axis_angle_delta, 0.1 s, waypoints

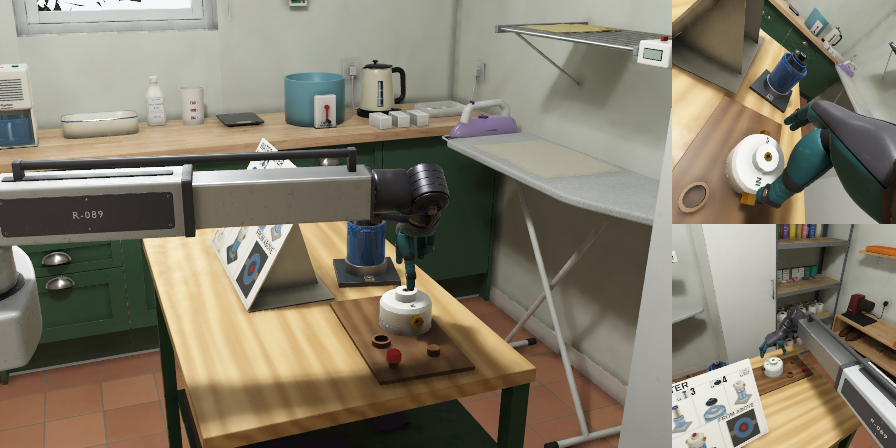R 798 -106 123, 1 0 -100, 41 91 0, 93, tips 15 -10 122, 23 103 119, 6 105 123, -9 31 78, -18 32 70. Base. Camera 113 -1201 690, 41 84 -34, 90 -44 0

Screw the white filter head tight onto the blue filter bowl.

position: 0.0 0.0 -2.2; rotation: 0.42 -0.56 0.72 0.5; gripper: 6.1; thumb: 0.0 2.0 0.0; index: 0.0 -1.7 0.4; middle: 0.0 -2.3 0.0; ring: 0.0 0.0 0.0; little: 0.0 0.0 0.0
base: 0.0 0.1 -0.1
